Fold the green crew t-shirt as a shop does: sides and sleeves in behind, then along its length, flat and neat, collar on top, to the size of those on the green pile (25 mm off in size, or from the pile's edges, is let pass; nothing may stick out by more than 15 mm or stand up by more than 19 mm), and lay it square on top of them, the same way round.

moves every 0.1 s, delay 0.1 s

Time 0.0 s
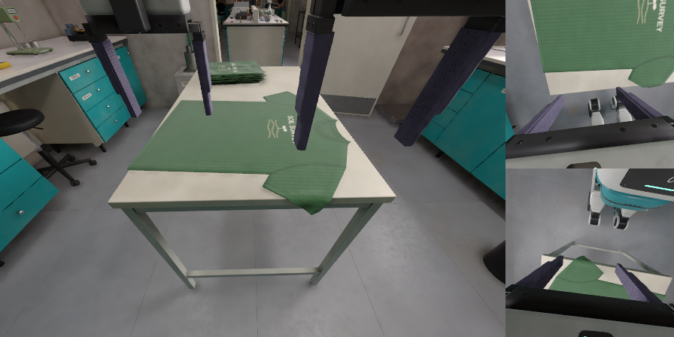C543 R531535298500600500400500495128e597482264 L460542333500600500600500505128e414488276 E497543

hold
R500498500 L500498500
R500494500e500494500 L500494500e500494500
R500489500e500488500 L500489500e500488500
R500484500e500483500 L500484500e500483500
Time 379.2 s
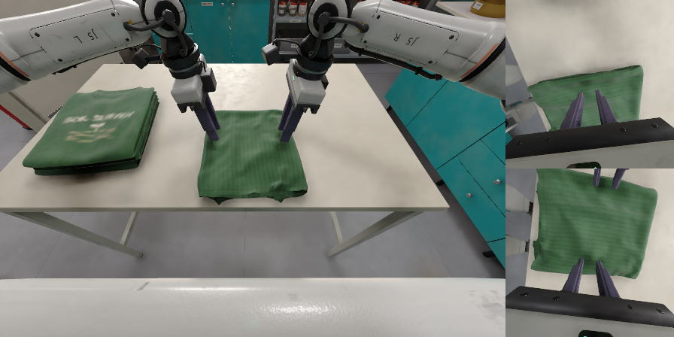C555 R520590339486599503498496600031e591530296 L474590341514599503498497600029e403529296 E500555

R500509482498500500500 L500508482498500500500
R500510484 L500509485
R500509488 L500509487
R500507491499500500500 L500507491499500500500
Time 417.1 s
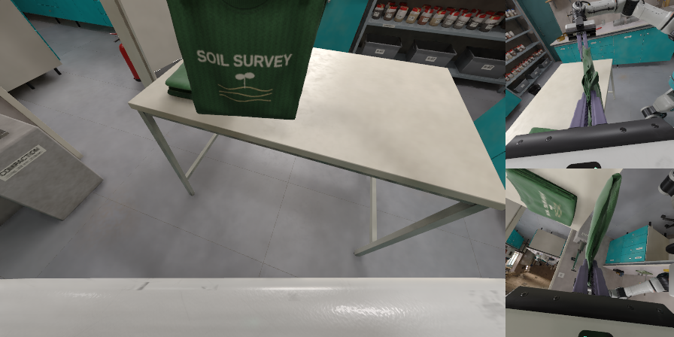C555 R521514353413549509498514401008e599495280 L475514353587550506498515401008e394494275 E500555

B500500579
B500500580
B500500580
B500500580
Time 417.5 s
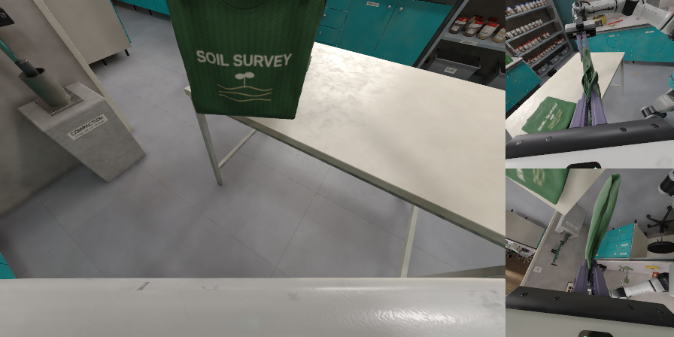C555 R521514353413549509498514401008e599495280 L475514353587550506498515401008e394494275 E500555

B500500578
B500500575
B500500572
B500500568
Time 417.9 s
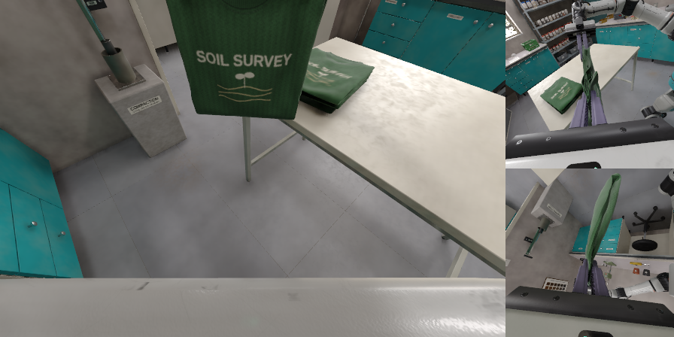C555 R521514353413549509498514401008e599495280 L475514353587550506498515401008e394494275 E500555

B500500563
B500500557
L501499500 B500500551
B500500544
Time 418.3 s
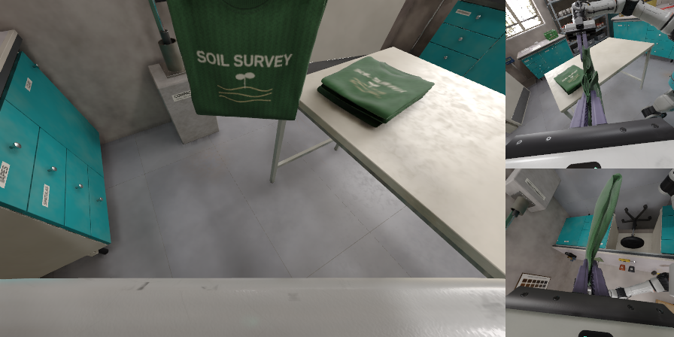C555 R521514353413549509498514401008e601494277 L475514353587550506498515401008e396494278 E500555

L501500500 B500500537
R501499500 B500500530
L501500500 B500500522
R501500499 B500500514
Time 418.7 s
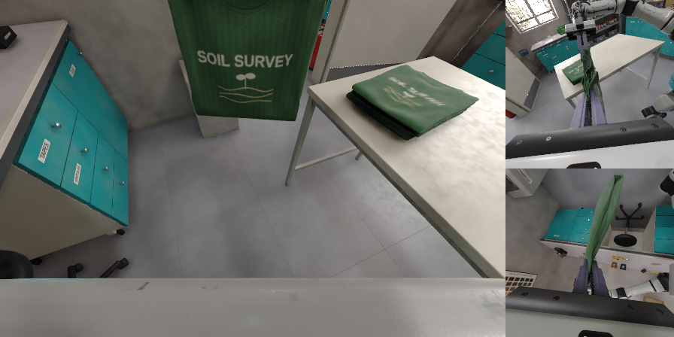C555 R521514353413549509498514401008e601494277 L476514353587550506498515401008e396494278 E500555

R502500499 L502500500
B505500501
B514500500
B525500500
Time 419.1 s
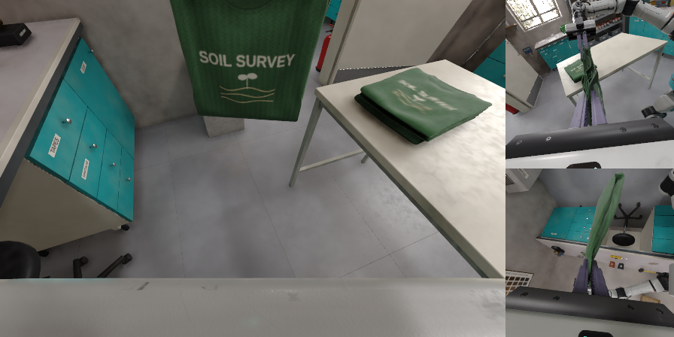C555 R521514353413549509498515401008e602495278 L476514353587550506498515401008e396494280 E500555

B535500500
B544500501
B552500501
B558500501
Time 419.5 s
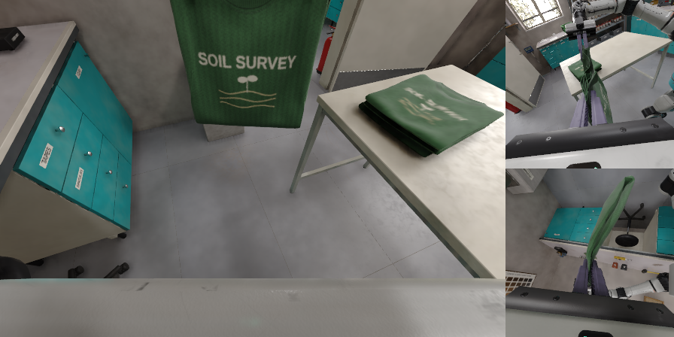C555 R521514353413549509498514401008e602495277 L476514353586550506498515401008e396494279 E500555

B562500501
B564500501
B565501501
B564501501
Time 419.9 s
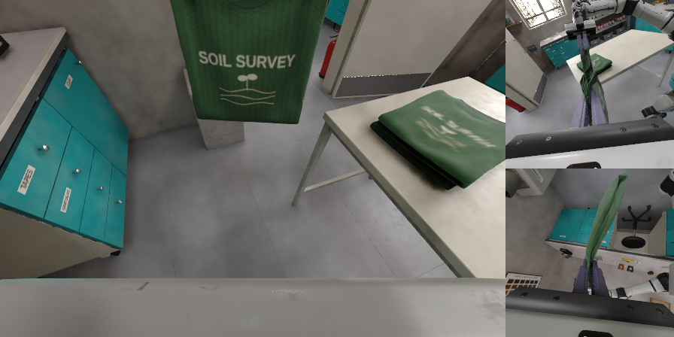C555 R521514353413549509498514401008e602495276 L476514353586550506498515401008e396493278 E500555

B561500501
B556500501
B550500501
B542500501
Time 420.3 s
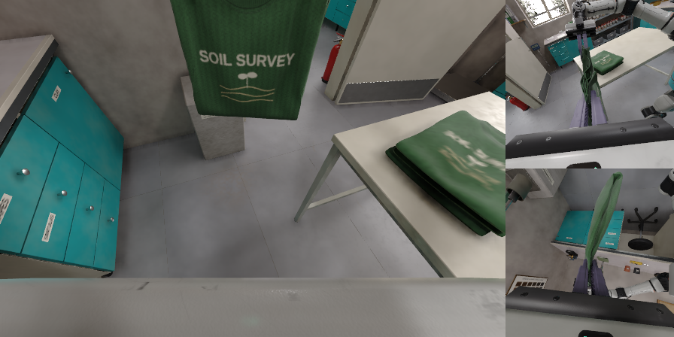C555 R521514353413549509498514401008e601494279 L476514353586550505498514401008e396493281 E500555

B534500501
B524500500
B513500500
B504500499
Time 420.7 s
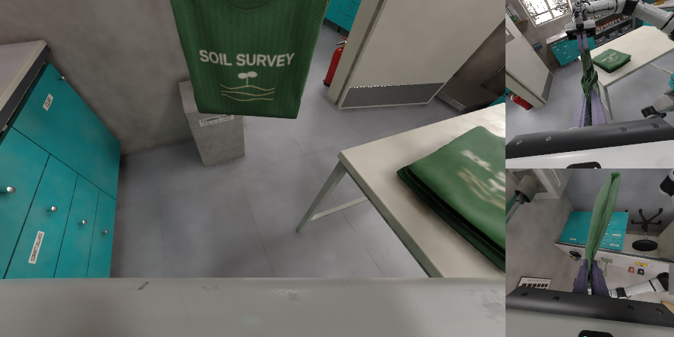C555 R521514353413549509498514401008e602494276 L476514353587550505498514401008e396493278 E500555

B501500493
B502500485
B505500475
B507500467
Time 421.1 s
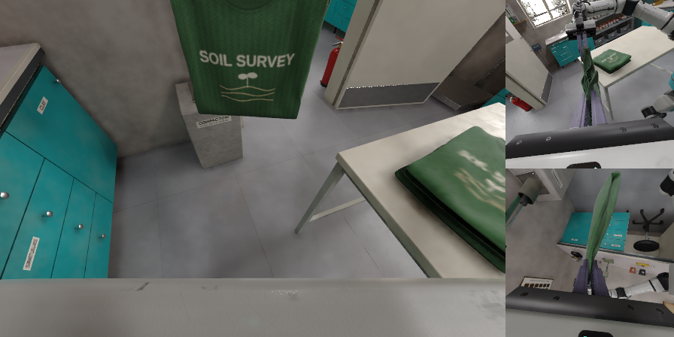C555 R521514353413549509498514401008e602495277 L476514353587550506498515401008e396494279 E500555

R502500500 B508499459
L501500500 B509499451
B510500444
B511500438
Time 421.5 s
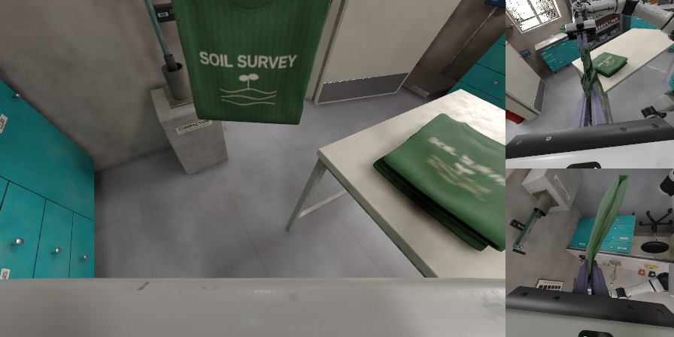C555 R521514353413549509498514401008e603495275 L476514353586550506498515401008e398494282 E500555

L500499500 B512499433
L501499500 B513499428
L502500500500501500500 B513499425
B514499422
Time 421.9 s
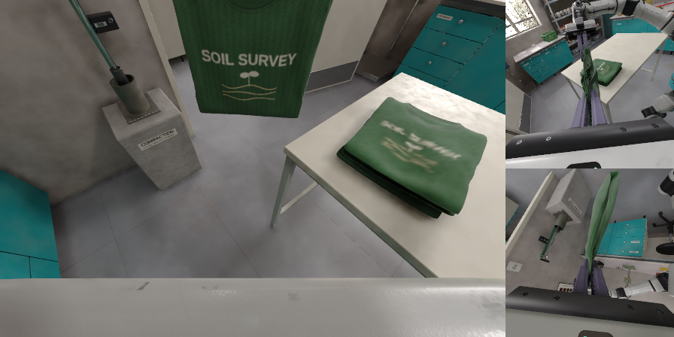C555 R521514353413549509498514401008e604495274 L476514353586550505498514401008e399494283 E500555

R501499499500500499500 L500499500 B514499421
R501500500 B514499421
B514499422
B513499423
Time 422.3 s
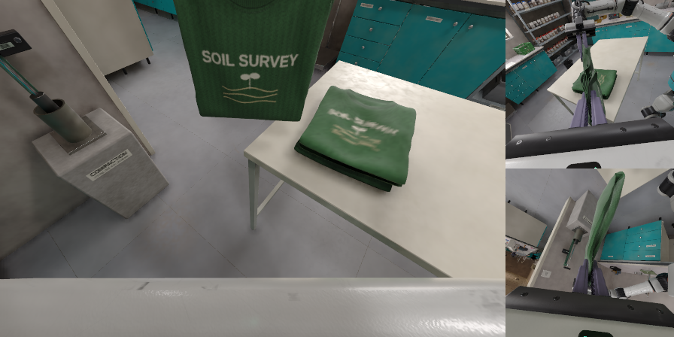C555 R522514353414550509498514401008e603494274 L477514353587550505497514401008e399494283 E500555

B513499426
B512499430
B511499435
B511499440
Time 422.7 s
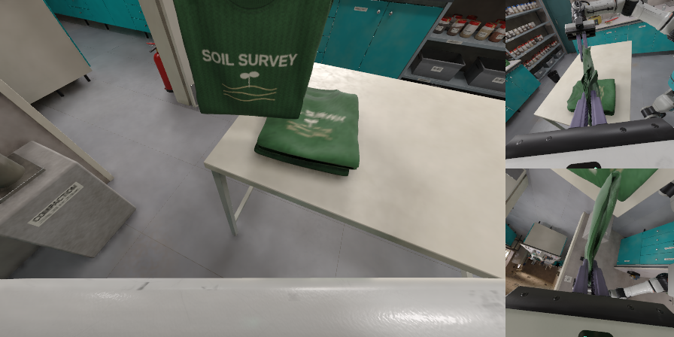C555 R522514353414550509498514401008e603494274 L477514353587550505497514401008e398494282 E500555

B510500447
R499500500 L499500500 B508500454
B506500462
R499499499 B505500470
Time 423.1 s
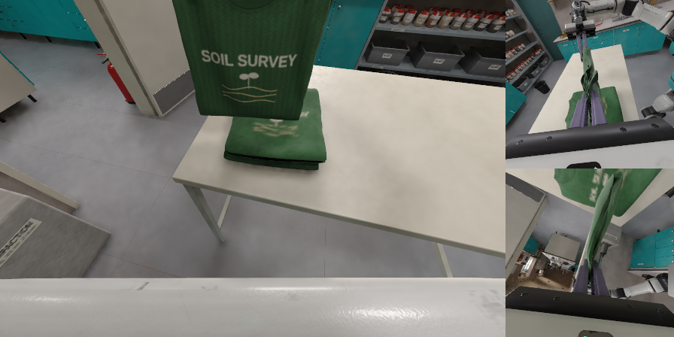C555 R521514353414550509498514401008e602494275 L476514353587550505497514401008e398494281 E500555

L499500500 B504500478
L498500500 B503500487
R499500500
hold
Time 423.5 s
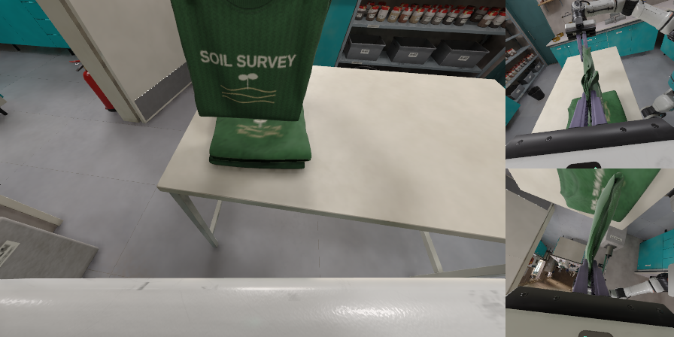C555 R521514353414550509498514401008e601494277 L476514353587550505497514401008e396494279 E500555

R499499500
hold
hold
R500500500
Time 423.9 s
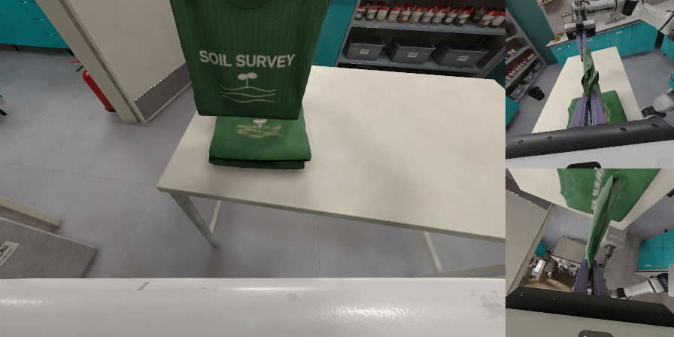C555 R521514353414550509498514401008e601494277 L476514353587550505497515401008e396494279 E500555

hold
hold
hold
hold
hold
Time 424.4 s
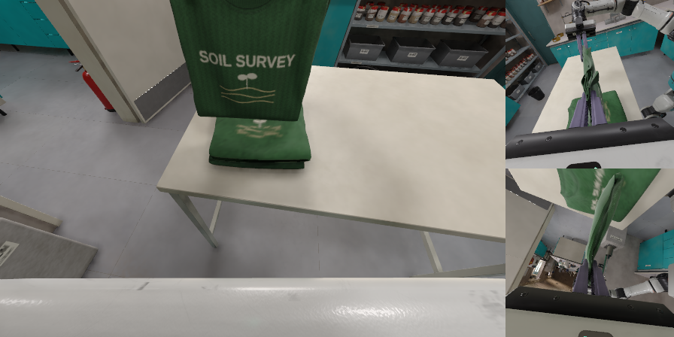C555 R521514353414550509498514401008e601494277 L476514353587550505497515401008e396494279 E500555

hold
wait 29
B504500499
B516500496
B532500493
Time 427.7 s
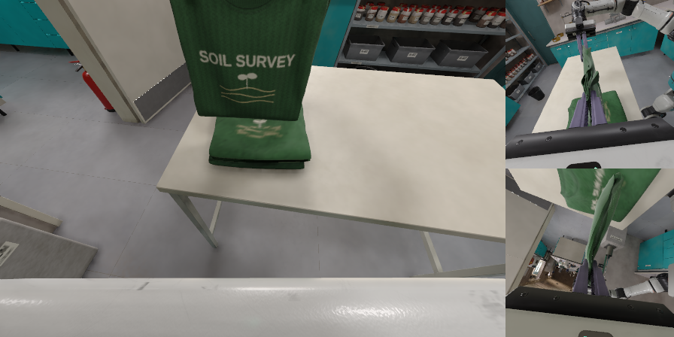C555 R521514353414550509498515401008e601494278 L476514353587550505497515401008e397494281 E500555

B545500491
B549499490
B544499490
B532500493
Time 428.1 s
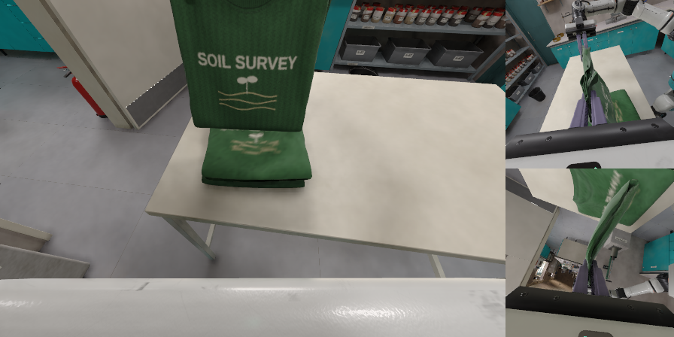C555 R521514353414550509498514401008e602494278 L476515353587550505497514401008e397494281 E500555

B516500496
hold
hold
hold
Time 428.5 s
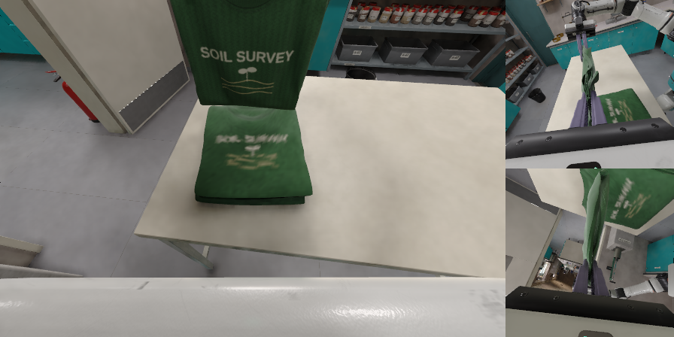C555 R521514353414550509498514401008e601494277 L476514353587550505497514401008e397494279 E500555

hold
hold
hold
hold
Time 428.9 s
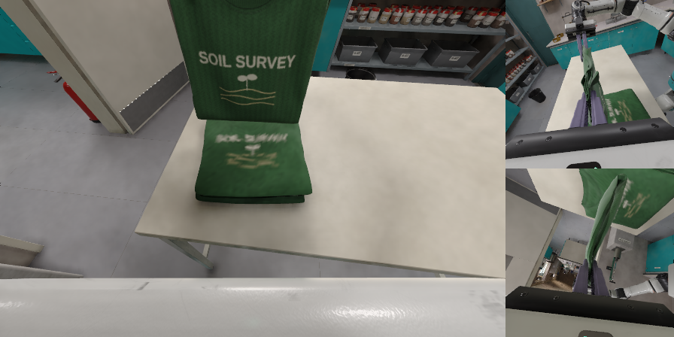C555 R521514353414550509498514401008e601494277 L476514353587550505497514401008e396494279 E500555

hold
R500500500
hold
hold
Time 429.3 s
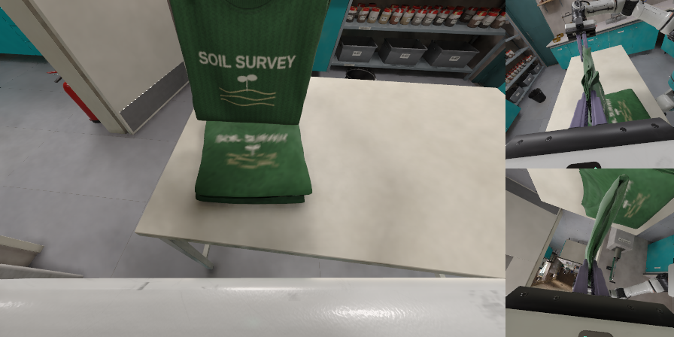C555 R521514353414550509498514401008e601494277 L476514353587550505497515401008e396494279 E500555

hold
hold
hold
hold
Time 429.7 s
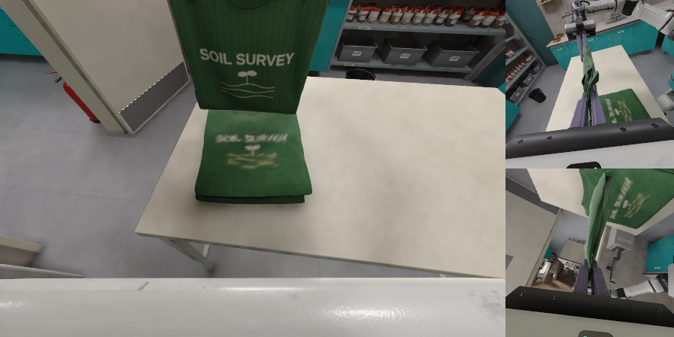C555 R521514353414550509498514401008e601494277 L476514353587550505497515401008e396494279 E500555

hold
hold
hold
hold
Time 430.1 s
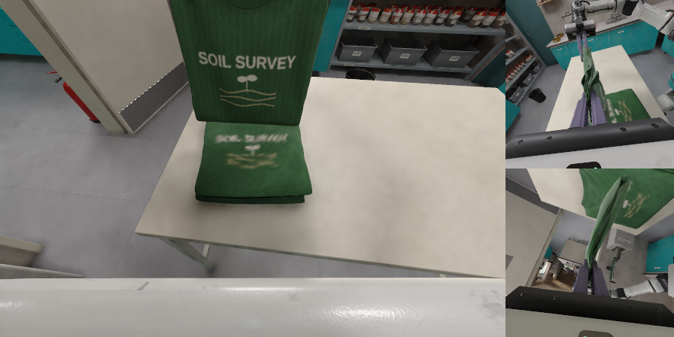C555 R521514353414550509498514401008e601494277 L476514353587550505497515401008e396494279 E500555

hold
hold
hold
hold
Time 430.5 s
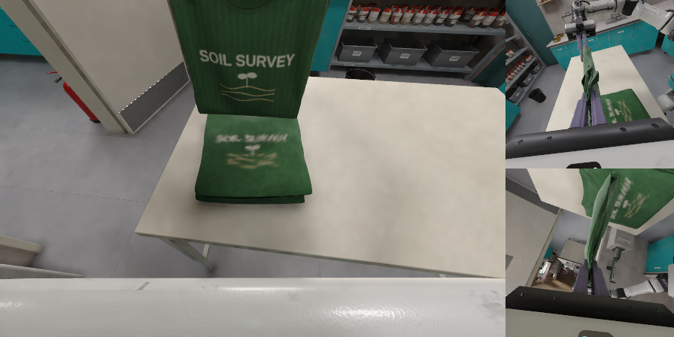C555 R521514353414550509498514401008e601494277 L476514353587550505497515401008e396494279 E500555

hold
hold
hold
hold
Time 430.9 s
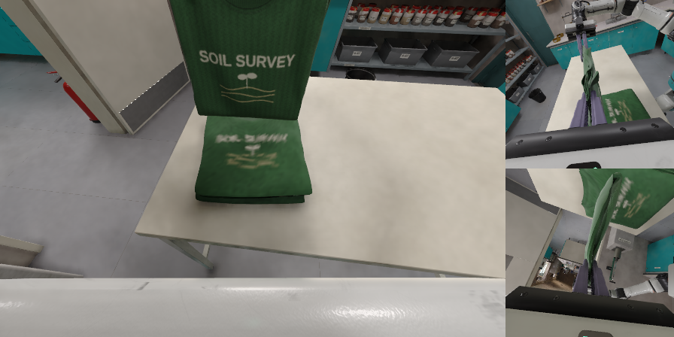C555 R521514353414550509498514401008e601494277 L476514353587550505497515401008e396494279 E500555

hold
hold
hold
hold
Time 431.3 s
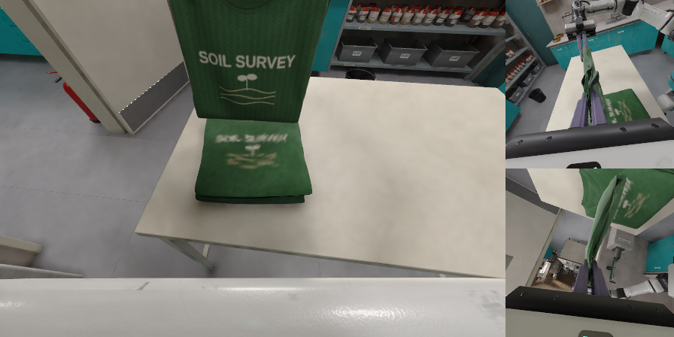C555 R521514353414550509498514401008e601494277 L476514353587550505497515401008e396494279 E500555

hold
hold
hold
hold
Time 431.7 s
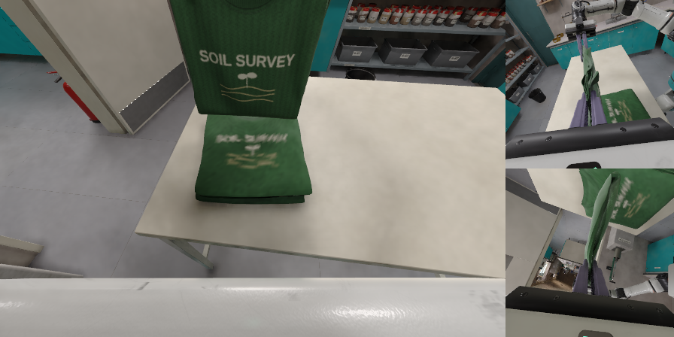C555 R521514353414550509498514401008e601494277 L476514353587550505497515401008e396494279 E500555

hold
hold
hold
hold
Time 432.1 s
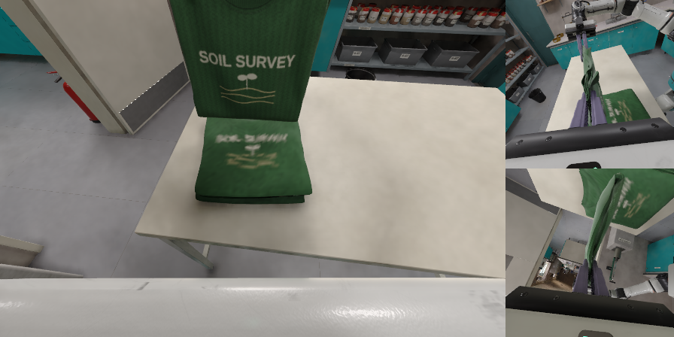C555 R521514353414550509498514401008e601494277 L476514353587550505497515401008e396494279 E500555

hold
hold
hold
hold
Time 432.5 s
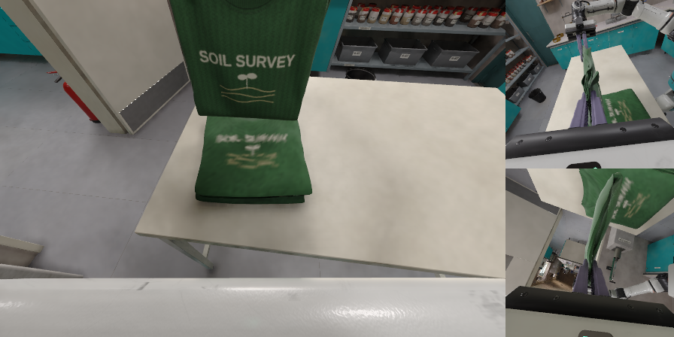C555 R521514353414550509498514401008e601494277 L476514353587550505497515401008e396494279 E500555

R500500498 L500500498500499500500
R500500496500499500500 L500500495
R500499492 L500500492499499499500
R500500490499500500500 L500500491
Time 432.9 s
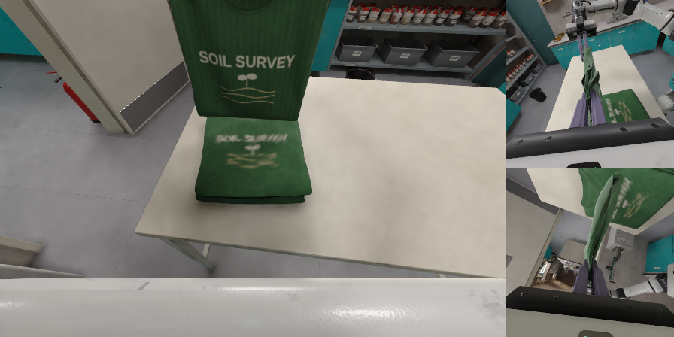C555 R521514352414550508499514401008e602494276 L476514352587550506498514401008e394493277 E500555

R500500487 L500500487
R500499484499500500500 L500500484499501500500
R500499481498500500500 L499500481498501500500
R500500479 L499501479
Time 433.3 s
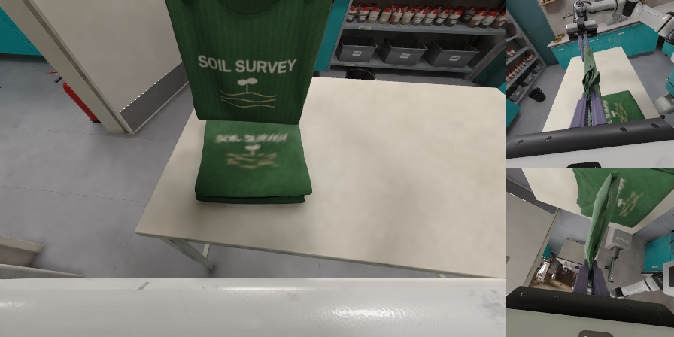C555 R521514346414550507499513401008e607493271 L476514346587549505499513401008e390493272 E500555

R500500476498500499500 L499501476498500499500
R500500474498500499500 L500501474e483507485
R500500473498500499500 L500501474498501499500e484508486
R500500473498500499500 L499501474498501499500
